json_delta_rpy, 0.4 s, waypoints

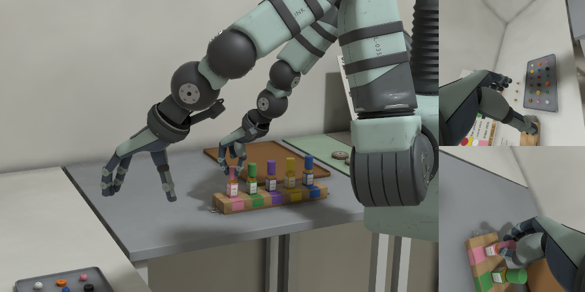R 513 -299 894, 0 0 -100, 98 -22 0, 12, tips 13 27 104, 20 50 104, 5 54 105, -8 36 47. L 433 288 1053, 0 0 -100, -100 0 0, 81, tips 13 10 103, 18 -89 104, 3 -89 105, -11 -90 102. Base. Camera -79 1223 1444, 36 -89 -29, -92 -38 0

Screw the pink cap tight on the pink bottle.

{"right": {"position": {"x": 1.6, "y": 0.1, "z": 0.3}, "rotation": {"roll": 0.3, "pitch": 0.0, "yaw": -48.6}, "grip": 0.00, "thumb": {"thumb_x": -0.1, "thumb_y": 13.0, "thumb_z": -4.0}, "index": {"index_x": -1.0, "index_y": -4.0, "index_z": -1.0}, "middle": {"middle_x": 0.0, "middle_y": -9.0, "middle_z": -4.0}, "ring": {"ring_x": 0.0, "ring_y": 0.0, "ring_z": -0.1}}, "left": {"position": {"x": 0.0, "y": 0.7, "z": -0.2}, "rotation": {"roll": -0.1, "pitch": -0.1, "yaw": 0.0}}, "base": {"forward": -0.1, "left": 0.2, "turn_left": 0.0}}
